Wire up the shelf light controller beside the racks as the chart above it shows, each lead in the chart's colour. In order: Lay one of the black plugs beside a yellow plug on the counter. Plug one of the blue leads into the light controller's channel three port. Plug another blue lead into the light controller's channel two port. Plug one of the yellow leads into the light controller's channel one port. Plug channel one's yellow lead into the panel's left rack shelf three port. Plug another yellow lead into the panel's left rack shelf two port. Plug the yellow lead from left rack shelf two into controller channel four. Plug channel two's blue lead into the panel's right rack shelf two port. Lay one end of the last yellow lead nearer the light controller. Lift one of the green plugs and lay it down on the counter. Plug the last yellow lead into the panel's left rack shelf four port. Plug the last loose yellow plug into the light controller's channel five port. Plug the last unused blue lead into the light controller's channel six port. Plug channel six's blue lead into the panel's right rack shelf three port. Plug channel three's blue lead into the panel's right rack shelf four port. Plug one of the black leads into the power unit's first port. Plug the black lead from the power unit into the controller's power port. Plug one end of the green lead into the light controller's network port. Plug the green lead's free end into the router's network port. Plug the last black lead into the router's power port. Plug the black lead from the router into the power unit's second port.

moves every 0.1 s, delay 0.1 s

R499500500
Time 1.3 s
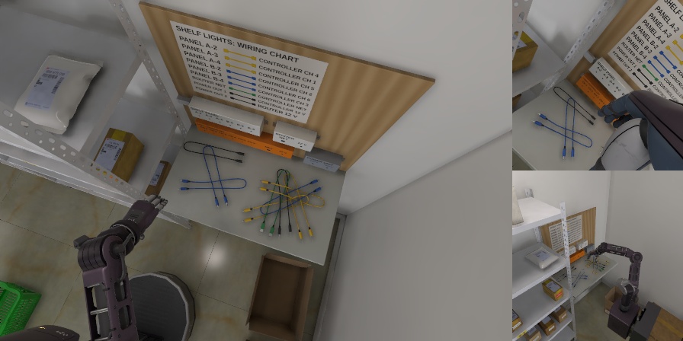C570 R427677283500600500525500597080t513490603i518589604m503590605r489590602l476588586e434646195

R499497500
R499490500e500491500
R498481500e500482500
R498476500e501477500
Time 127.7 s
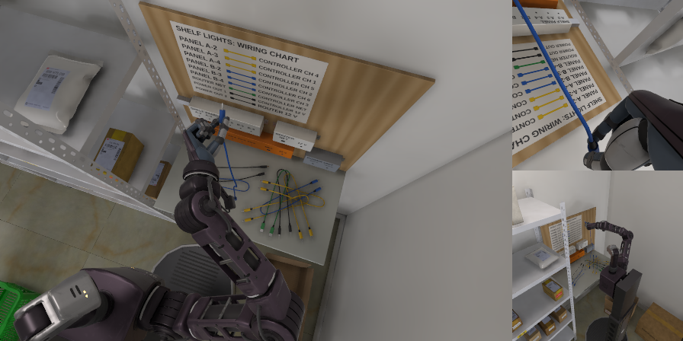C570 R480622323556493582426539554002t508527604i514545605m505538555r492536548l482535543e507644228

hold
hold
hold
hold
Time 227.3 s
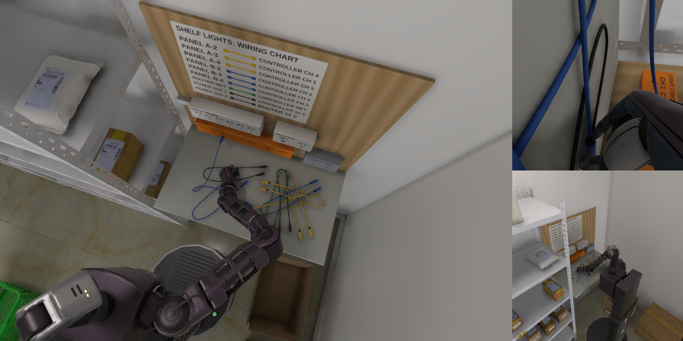C570 R477777348552564556431493572012t510522604i513556606m505536563r492534556l482533550e506709267

Rt503500500
Rt504500500
hold
Rt505500501
R499502500
Rt503505500i500494500
Rt503506500
R500502500500500500500t503507500i501494500
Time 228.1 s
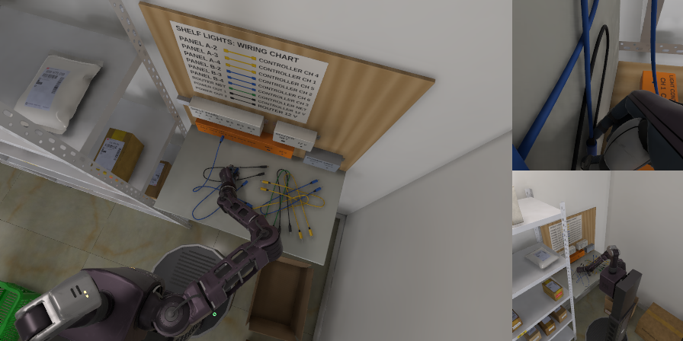C570 R477778348552564556431493572009t510523605i513554606m505536563r492534556l482533550e506709267

Rt503506500i501493500
Rt503506500i501492500
Rt502506500i501491499
Rt502504499
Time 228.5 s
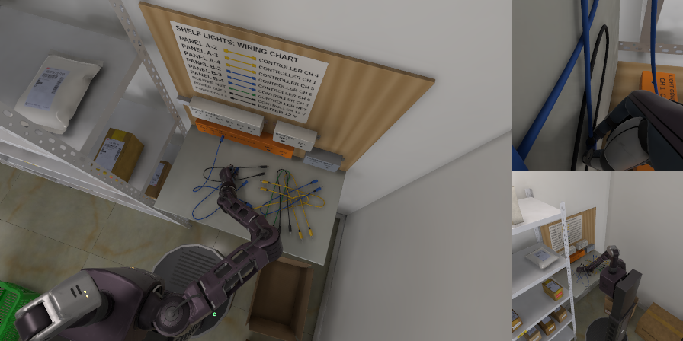C570 R477777348552564557431493572002t510528605i513550607m505536563r492534556l482533550e506710267

Rt503509497i502488496m500500498r500500499l500500499
Rt504514495i503484494m500500497r500500497l500500498
Rt504515495i503483493l501500498
R500501499t503516495i503481493m500500497l501500498
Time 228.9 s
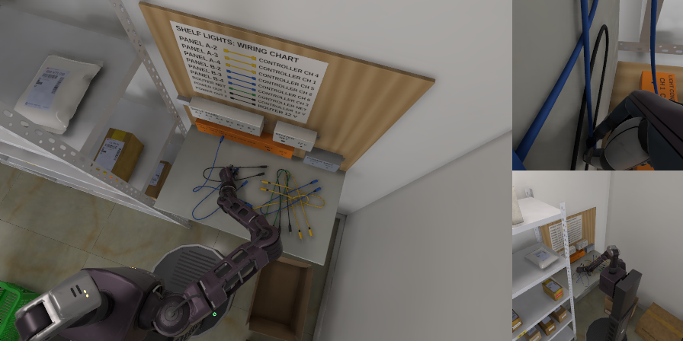C570 R477777348552564557431492572000t511530605i513549607m505536561r492534554l482533549e506710267

R500499499t503515495r500500498l501500498
R500499499m500500497r500500498l500500498
hold
Rt506514495m501500497r499500498l500500498
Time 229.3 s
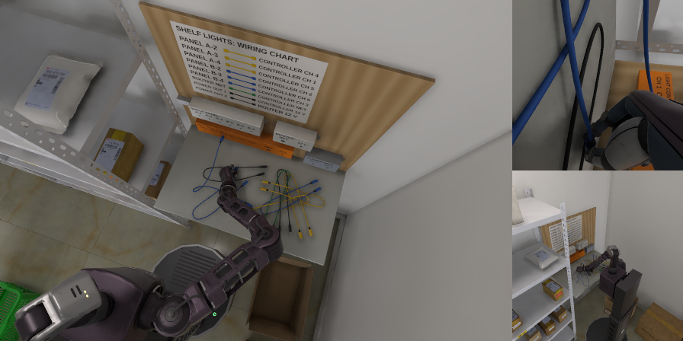C570 R477776349552564557431492572000t508531604i520546607m505536558r492534551l483533546e506709267

Rt508514496i496484493r499500498
Rt510513496m500500498r500500498l500500498
R499500500500500500500i496483492m500500498r500501498l500501498
Rt511514495
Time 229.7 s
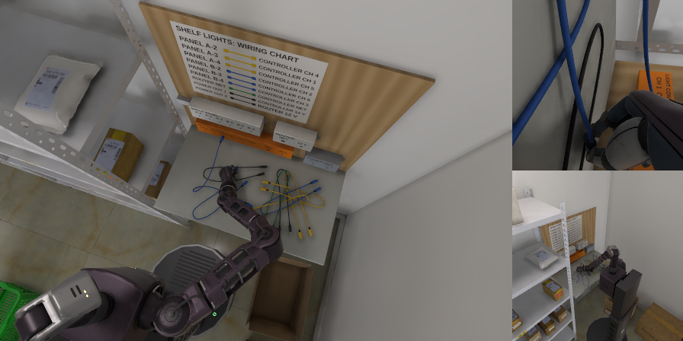C570 R477776349552564557431492572000t508531604i520546606m505536555r492534549l482533544e506709267

hold
Rt511515495i498483493m500501499r500501499l500501499
hold
Rt508515495i499483493
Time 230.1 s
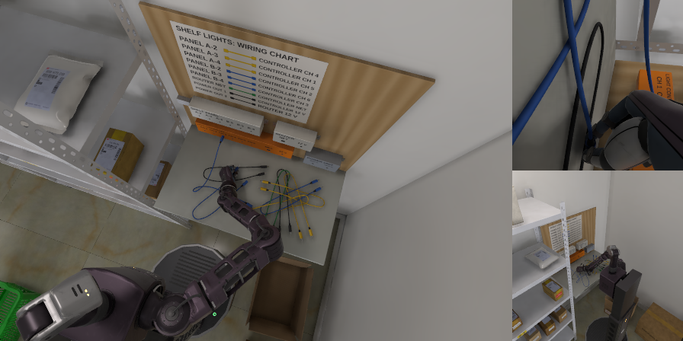C570 R477776349552564557431492572000t512529605i516547607m506537553r492535548l482534543e506709267

Rt501508498i501491497
Rt494501500i501499500m500499501r500499501l500499501
Rt494498500i499502500
Rt497497499i501504499
